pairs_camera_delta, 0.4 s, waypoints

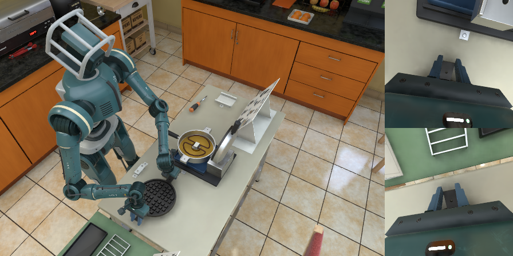R -267 442 1385, -14 82 56, -85 -39 36, 30. L -107 254 1557, 12 47 87, 85 41 -34, 30. Base. Camera 1358, 1 -68 -74

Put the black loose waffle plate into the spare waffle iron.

R: position x=-7 y=-75 z=-57 rotation rx=+0.1 ry=-0.1 rz=-0.8 grip=-30 | L: position x=-9 y=-74 z=-59 rotation rx=-0.2 ry=+0.0 rz=-0.2 grip=-30 | base forward=+0 left=+0 turn_left=+0.0
